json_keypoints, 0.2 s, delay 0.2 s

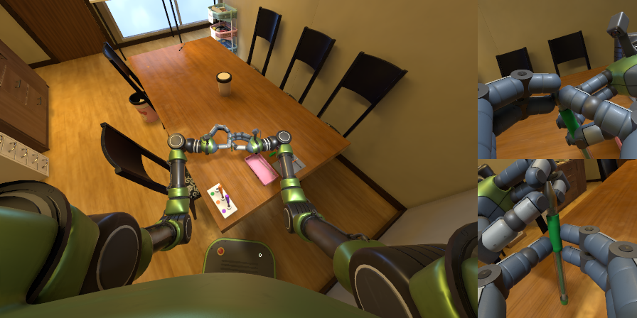R 589 83 153, 28 96 -9, 95 -29 -14, 5, tips 0 -12 145, 12 10 146, -12 10 146. L 597 90 200, 61 -78 14, -70 -61 -36, 0, tips 0 10 130, 12 -6 129, -12 -9 131. Base. Camera 104 7 741, 54 5 -84, 9 -100 0
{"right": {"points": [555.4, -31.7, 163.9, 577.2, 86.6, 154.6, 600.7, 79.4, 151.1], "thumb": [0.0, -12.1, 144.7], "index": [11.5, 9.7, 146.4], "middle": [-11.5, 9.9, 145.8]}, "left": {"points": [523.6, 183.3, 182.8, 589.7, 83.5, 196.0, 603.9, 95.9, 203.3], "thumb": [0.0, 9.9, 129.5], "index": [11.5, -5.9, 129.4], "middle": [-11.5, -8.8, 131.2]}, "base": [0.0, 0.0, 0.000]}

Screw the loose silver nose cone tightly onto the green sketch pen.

{"right": {"points": [555.6, -31.8, 164.2, 579.6, 85.8, 154.6, 598.6, 80.0, 151.8], "thumb": [0.0, 2.0, 138.6], "index": [11.5, -4.9, 139.8], "middle": [-11.5, -1.9, 140.4]}, "left": {"points": [523.6, 182.3, 180.5, 589.6, 82.3, 192.4, 603.7, 94.6, 200.0], "thumb": [0.0, 8.0, 129.2], "middle": [-11.5, -4.5, 128.6]}}
